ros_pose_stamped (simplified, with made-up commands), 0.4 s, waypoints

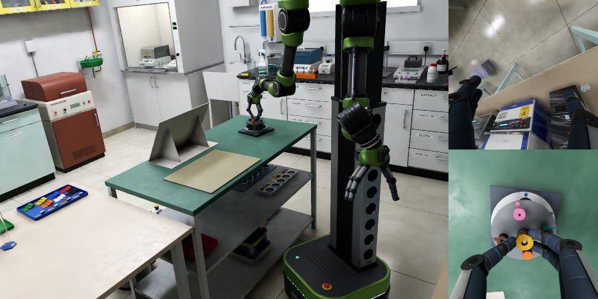R 53 -759 107, -1 2 -100, -51 86 2, 18, tips 0 -18 144, 12 16 146, -12 18 146. L 372 633 267, 25 28 -93, -95 23 -19, 126, tips 0 75 145, 12 -74 147, -12 -74 147. Base. Camera 1110 1389 848, -33 -87 -37, -92 39 -9
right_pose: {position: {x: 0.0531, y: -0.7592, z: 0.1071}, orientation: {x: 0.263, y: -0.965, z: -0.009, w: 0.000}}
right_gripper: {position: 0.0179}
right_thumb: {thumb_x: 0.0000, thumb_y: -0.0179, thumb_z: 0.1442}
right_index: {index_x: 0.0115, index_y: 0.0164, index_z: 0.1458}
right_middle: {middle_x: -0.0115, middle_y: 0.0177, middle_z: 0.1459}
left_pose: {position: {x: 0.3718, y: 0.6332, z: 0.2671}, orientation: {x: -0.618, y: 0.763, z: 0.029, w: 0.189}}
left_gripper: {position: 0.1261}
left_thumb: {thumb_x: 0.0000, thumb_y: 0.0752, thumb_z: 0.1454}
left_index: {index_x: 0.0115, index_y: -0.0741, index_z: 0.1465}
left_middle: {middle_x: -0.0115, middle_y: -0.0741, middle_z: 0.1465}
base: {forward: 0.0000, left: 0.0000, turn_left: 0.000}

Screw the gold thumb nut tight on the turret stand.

right_pose: {position: {x: 0.0532, y: -0.7607, z: 0.1088}, orientation: {x: 0.038, y: -0.999, z: 0.001, w: 0.002}}
right_gripper: {position: 0.0026}
right_thumb: {thumb_x: 0.0000, thumb_y: -0.0081, thumb_z: 0.1414}
right_index: {index_x: 0.0115, index_y: 0.0095, index_z: 0.1438}
right_middle: {middle_x: -0.0115, middle_y: 0.0087, middle_z: 0.1429}
left_pose: {position: {x: 0.3717, y: 0.6331, z: 0.2672}, orientation: {x: -0.620, y: 0.762, z: 0.029, w: 0.186}}
base: {forward: 0.0000, left: -0.0001, turn_left: 0.000}
